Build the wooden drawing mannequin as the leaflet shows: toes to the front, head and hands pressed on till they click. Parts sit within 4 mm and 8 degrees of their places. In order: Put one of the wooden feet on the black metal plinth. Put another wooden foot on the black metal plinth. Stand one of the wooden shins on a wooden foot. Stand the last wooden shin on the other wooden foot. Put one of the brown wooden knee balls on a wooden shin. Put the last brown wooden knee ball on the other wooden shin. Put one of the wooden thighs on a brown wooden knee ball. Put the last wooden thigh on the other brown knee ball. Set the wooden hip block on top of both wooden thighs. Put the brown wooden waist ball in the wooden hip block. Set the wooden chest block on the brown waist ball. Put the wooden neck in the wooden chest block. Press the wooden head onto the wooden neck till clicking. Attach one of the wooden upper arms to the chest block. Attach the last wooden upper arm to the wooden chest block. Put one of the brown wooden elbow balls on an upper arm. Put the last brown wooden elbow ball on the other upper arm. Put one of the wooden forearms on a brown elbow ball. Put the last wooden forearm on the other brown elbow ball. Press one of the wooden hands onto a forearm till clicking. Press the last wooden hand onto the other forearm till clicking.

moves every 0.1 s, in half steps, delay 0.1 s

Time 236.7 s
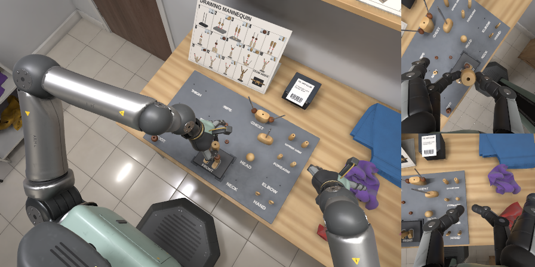C570 R577696288528586542582501443013t500484644i523602629m500515646r477599632e560636185 L494692312533594497491500400023t500521644i523422645m500480646r477416643e397613333

L496512501
L494516499
L496524498
L497540499
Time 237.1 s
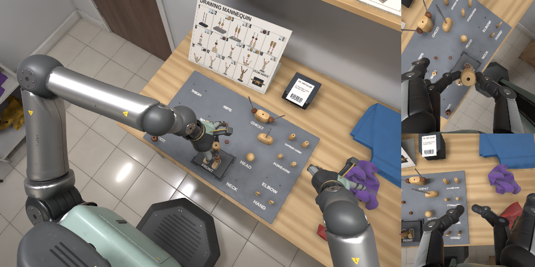C570 R577696288528586542582500443013t500484644i523602629m500515646r477599632e560636185 L494695312533594497491500400023t500521644i523422645m500480646r477416643e397614334

L497554499
L497562499
L497562499
L496550498
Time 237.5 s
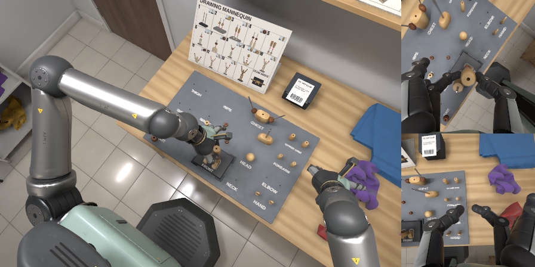C570 R577696288528586542582501443013t500484644i523602629m500515646r477599632e560636185 L494708312533594497491500400023t500521644i523422645m500480646r477416643e401621338

L496536498
L497524499
L497516499
L497508499
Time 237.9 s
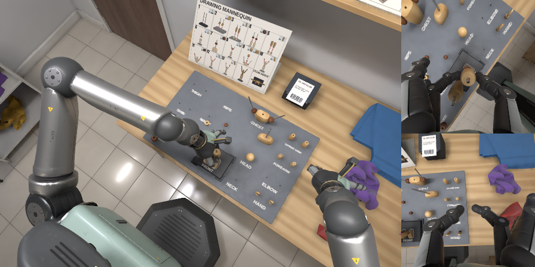C570 R577696288528586542582501443013t500484644i523602629m500515646r477599632e560636185 L494715312533594497491500400023t500521644i523422645m500480646r477416643e402624340

hold
hold
hold
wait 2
L496498501
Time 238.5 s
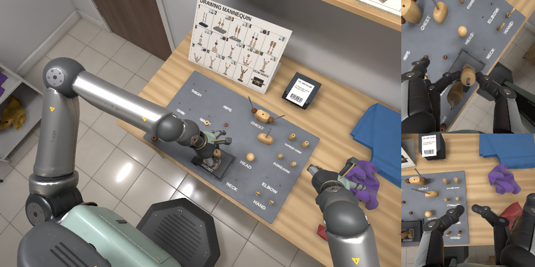C570 R577696288528586542582501443013t500484644i523602629m500515646r477599632e560636185 L494716312533594497491500400023t500521644i523422645m500480646r477416643e403624340

hold
hold
hold
R492502506t500498500m500502500 Lt500494498m500510497r500497498
R485508513 Lt500501500m500501500r500499500
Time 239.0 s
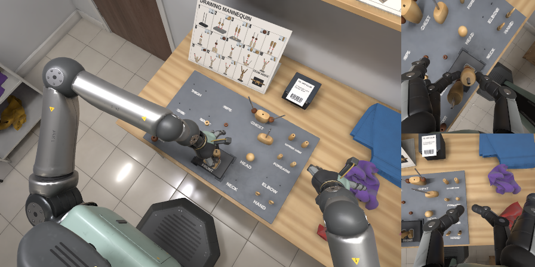C570 R577696289528586542582501443013t500484644i523602629m500515646r477599632e560636185 L494716312533594497491500400023t500521644i523422645m500480646r477416643e402624340

R474516525502498499500 Lm500499500
R463526538
R452534550503498498500 Lt500501500m500499500
R444542560503498498500 L496496501i500498499
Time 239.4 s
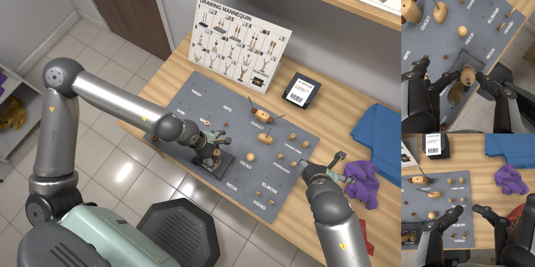C570 R571701295528586543583501444017t500482644i523602629m500516646r477599632e561635190 L494716312533594497491500400027t500523645i523422645m500478646r477416643e402624340

R441544563502498496500r500503498e497488577 L493488500t500505500i500496498m500496500r500497498
R441544563503498498500e492490581 L490478500t500505500i500496498
R441544563503498498500r500504496 L482460503500498500500t500504500i500493497r500494497e478478493
R441544563505496497500r500502498 L477444509500496500500i500487492r500490493e465472492
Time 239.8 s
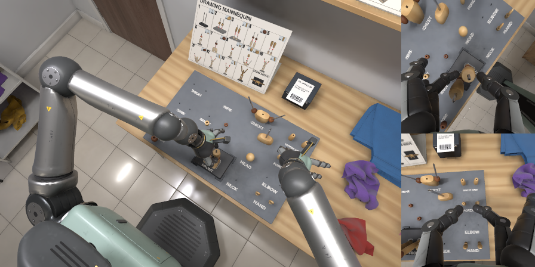C570 R557713311529584545584500445017t500482644i523602629m500516646r477601631e559633211 L492711313533594498492500400035t500527645i523418643m500475647r477413641e399622339

R441542563 L471442528499490498500i500484490m500499500r500490493e452478497
R443542561503498498500 L466448550499482496500i500486490r500495496e442486501
R450536554503498498500 L463450569499474496500i500490493r500496497
R457530544503498498500 L460450579499470496500i500494495r500495496
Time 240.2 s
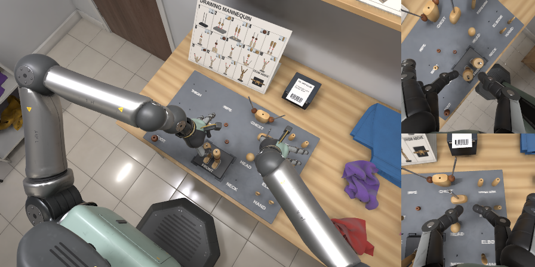C570 R545722324530583547585500447017t500482644i523602629m500516646r477602629e555634229 L485699323536593502505500400036t500528645i523401632m500474647r477405636e387618338

R472520529 L459450582501468494500r500493494
R484510516 L459450582502468496500i500499499
R493502505 L458454580502468496500i500497497
L456462581502468496500r500497497
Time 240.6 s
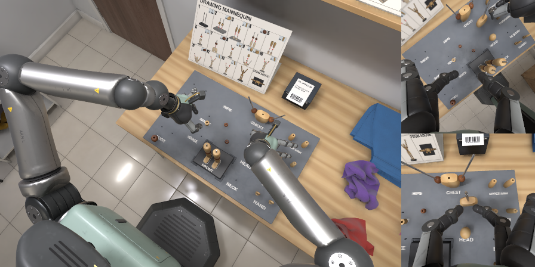C570 R541725329530582548585500447017t500482644i523602629m500516646r477602629e553636234 L478690339538592510526500403036t500528645i523401632m500474647r477400632e377617338

L448472582504466495500r500497497e452504494
R499500498 L440484583504466495500r500497497e451508495
L434498577504466495500r500496496e451518500
L430510575502468496500e451524502
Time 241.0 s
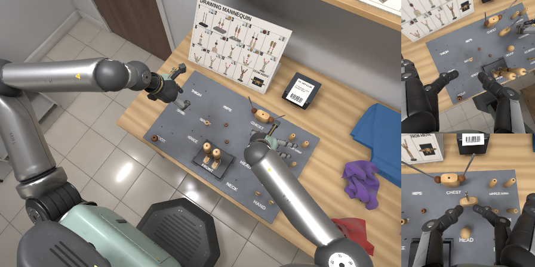C570 R541725329530582548585500447017t500482644i523602629m500516646r477602629e553636235 L464685360538590522552500414036t500528645i523400631m500474647r477400632e362620337

L428518572503468498500r500497498
L427522567505468497500
L426526566505470497500r500497497
L428524564505470497500r500499499
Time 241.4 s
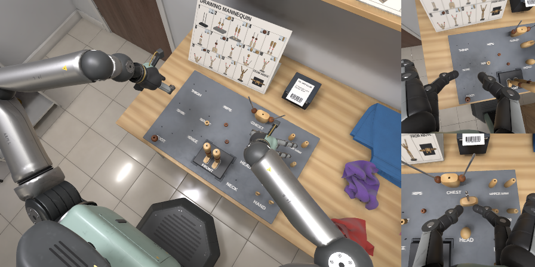C570 R541725329530582548585500447017t500482644i523602629m500516646r477602629e553636235 L450689374534588532568499427036t500528645i523400631m500474647r477398630e354625337

L436520559505472497500
L448518548503478498500e479516498
L466512531503484501500
L478504518503490501500
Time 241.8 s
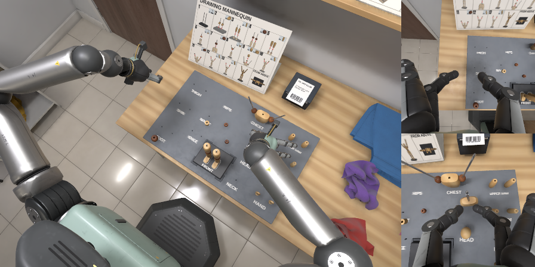C570 R541725329530582548585500447017t500482644i523602629m500516646r477602629e553636235 L437694387530587539581499441036t500528645i523400631m500474647r477398629e345631337

L490502507
hold
hold
hold
hold
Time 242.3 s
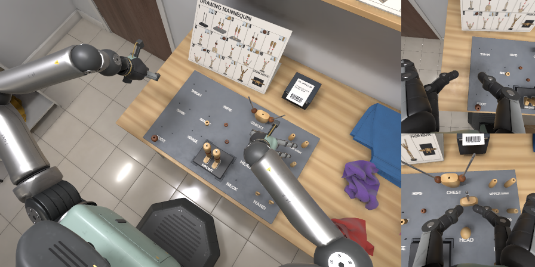C570 R541725329530582548585500447017t500482644i523602629m500516646r477602629e553636235 L435695389528587541582500443036t500528645i523400631m500474647r477398629e344632337

hold
R501498494 L503496493
hold
L502496496
hold
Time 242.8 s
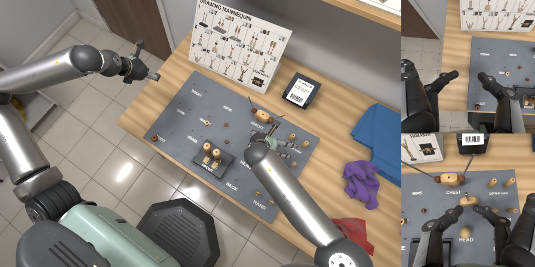C570 R541725328530582548585500447017t500482644i523602629m500516646r477602629e554636234 L436694388528587541582500443036t500528645i523400631m500474647r477398629e344632337

L501498497
hold
R503506501502498499500
R508514504502496499500
R511522509501494502500
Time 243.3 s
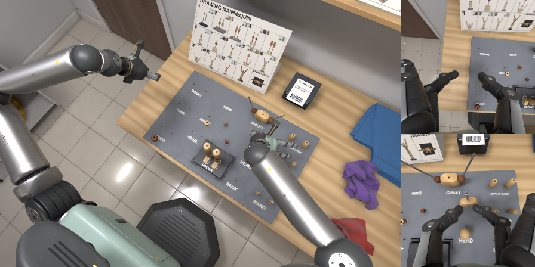C570 R542727329530582549586500449017t500482644i523602629m500516646r477602629e554637234 L436694388528587541582500443036t500528645i523400631m500474647r477398629e344632337

R512526514501494502500
R511530516
R510530518502498499500
R507526514
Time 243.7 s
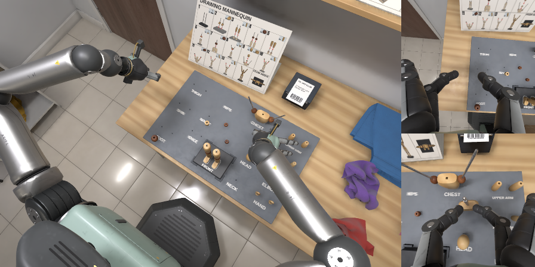C570 R544734333528582550587500451017t500482644i523602629m500516646r477602629e555642236 L436694388528587541582500443036t500528645i523400631m500474647r477398629e344632337

R507520510
R505512504
hold
hold
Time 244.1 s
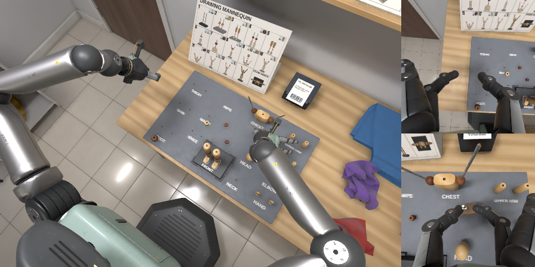C570 R545737335528582551587500451017t500482644i523602629m500516646r477602629e555644238 L436694388528587541582500443036t500528645i523400631m500474647r477398629e344632337

hold
Rt500503500m500496500
Rt500504500
Rm500496500
Rt500504500m500496500
Rt500504500m500496500
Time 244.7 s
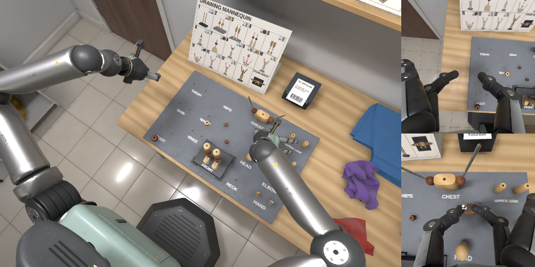C570 R545737335528582551587500451010t500485644i523602629m500513646r477602629e555644238 L436694388528587541582500443036t500528645i523400631m500474647r477398629e344632337

Rm500496500
Rt500504500m500495500
Rt500502500m500495500
Rt500501500m500498499
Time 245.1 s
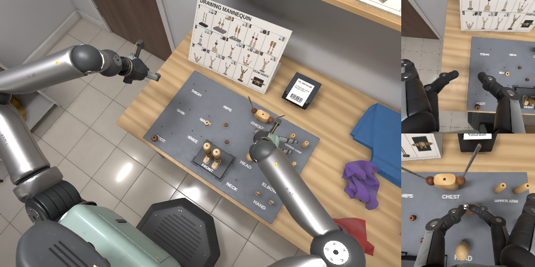C570 R545737335528582551587500451004t500488645i523602629m500509647r477602629e555644238 L436694388528587541582500443036t500528645i523400631m500474647r477398629e344632337

Rt500507497i500497503m500489495r500497503
Rt500513494i500494505m500481490r500494505
Rt500515493i500494505m500478488
Rt500516493i500494505m500478488r500494505
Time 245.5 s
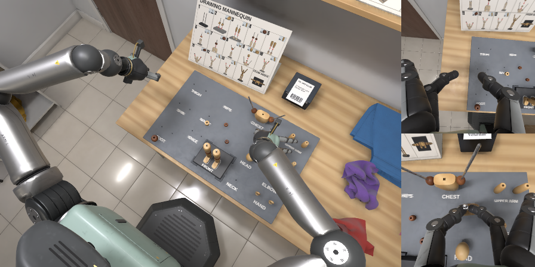C570 R545737335528582551587500451000t500489644i523598633m500507646r477598633e555644238 L436694388528587541582500443036t500528645i523400631m500474647r477398629e344632337

Rt500515493i500494505r500494505
Ri500494505r500493505
Ri500494504r500494505
R499490498
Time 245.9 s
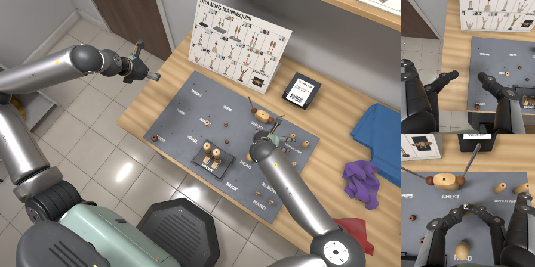C570 R545737335528582551587500451000t500489644i523591638m500507646r477591639e555644238 L436694388528587541582500443036t500528645i523400631m500474647r477398629e344632337

R499478498i500497502r500496502
R495458496i500496503r500498501
R488442489
R476426480i500498501
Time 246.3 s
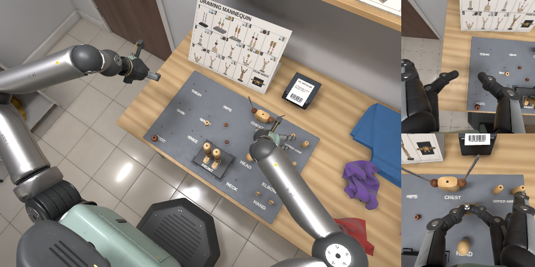C570 R545731335528582551587500451000t500489644i523588641m500507646r477584643e554642237 L436694388528587541582500443036t500528645i523400631m500474647r477398629e344632337

R462418470500502500500i500501499
R454412466500504500500e483444485
R452412463e478442486
R451412464498502501500e477444484
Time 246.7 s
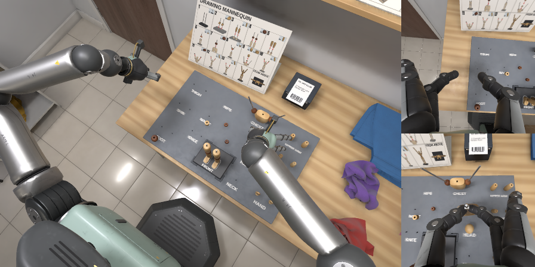C570 R535711328529581551587500450000t500489644i523584643m500507646r477584643e551628231 L436694388528587541582500443036t500528645i523400631m500474647r477398629e344632337

R452412465498502501500
R449414465498504501500
R443418464e465440488
R432426465500502500500e448426488
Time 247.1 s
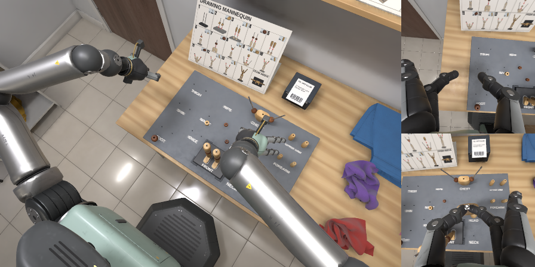C570 R524692320530582550586501448000t500489644i523584643m500507646r477584643e546616227 L436694388528587541582500443036t500528645i523400631m500474647r477398629e345632337

R419436464500504500500e432416489
R410454465e428430501
R404466467498504501500e434448514
R402478471498504501500e430454519
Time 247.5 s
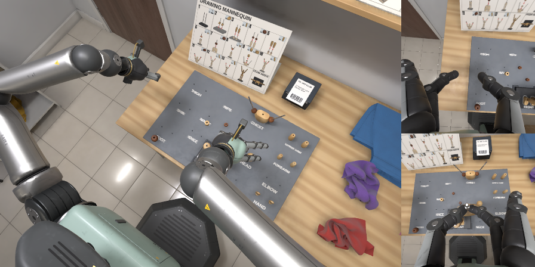C570 R505682313531581549584500446000t500489644i523584643m500507646r477584643e531601226 L435694388528587541582500443036t500528645i523400631m500474647r477398629e345632337

R404484474e417450514
R414494474500502500500e426460512
R431500477500504500500
R458510485
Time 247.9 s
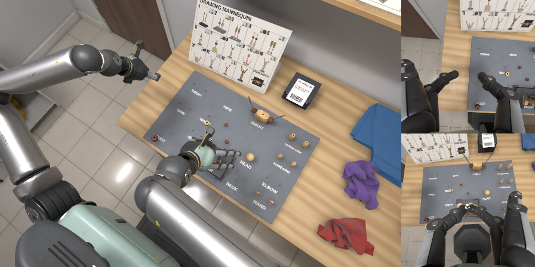C570 R487680308533581548582500443000t500489644i523584643m500507646r477584643e515592229 L435694388528587541582500443036t500528645i523400631m500474647r477398629e345632337

R483516493
R497514495
hold
hold
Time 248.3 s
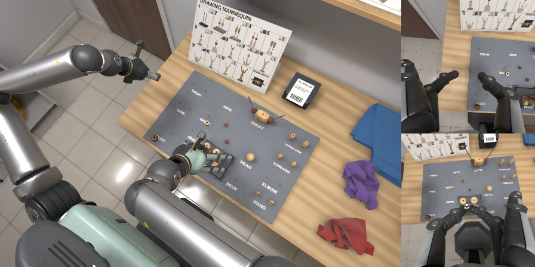C570 R485683307533582548582500443000t500489644i523584643m500507646r477584643e513592232 L436695388528587541582500443036t500528645i523400631m500474647r477398629e345631337

hold
R500498500
R504498502
R506500505499502498500
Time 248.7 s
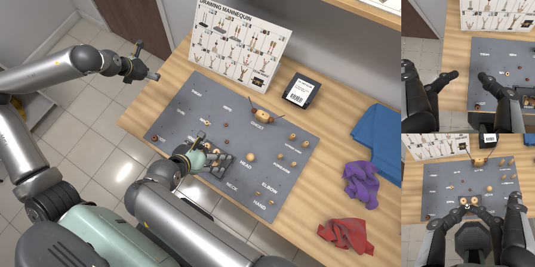C570 R485683308533582548582500443000t500489644i523584643m500507646r477584643e514592232 L436694388528587541582500443036t500528645i523400631m500474647r477398629e345632337

R507500507
R507500507
R506498505499502498500
R506498505
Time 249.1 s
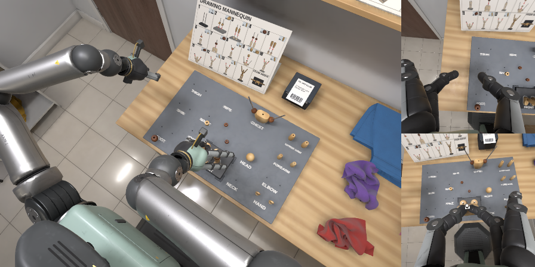C570 R486683310535582546581498442000t500489644i523584643m500507646r477584643e513593233 L436694388528587541582500443036t500528645i523400631m500474647r477398629e345632337

R506500505501502497500
R506500505
R506500505
R506500505499502498500
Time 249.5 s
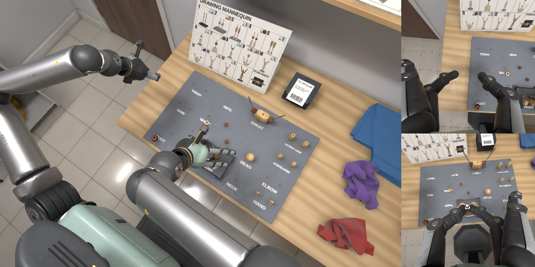C570 R488683312536581546581497441000t500489644i523584643m500507646r477584643e512593235 L436694388528587541582500443036t500528645i523400631m500474647r477398629e345632337

R507500507
R506500505501502497500
R505504504
R505506504
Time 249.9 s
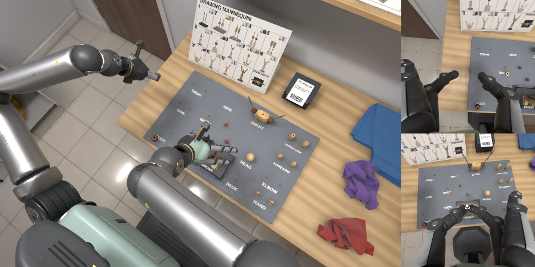C570 R489684314538581545580496440000t500489644i523584643m500507646r477584643e511593237 L436694388528587541582500443036t500528645i523400631m500474647r477398629e345632337

R504506502500502500500
R502508499
R501508497
R501510497
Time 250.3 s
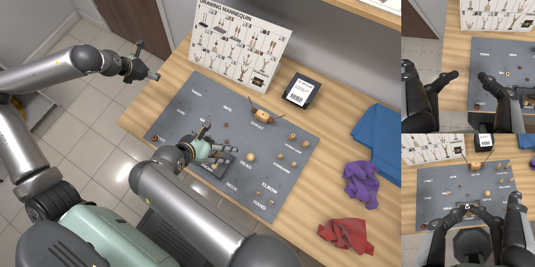C570 R489686314538581545579496439000t500489644i523584643m500507646r477584643e511594238 L436694388528587541582500443036t500528645i523400631m500474647r477398629e345632337

R501510497
R499510496
R499506496
hold
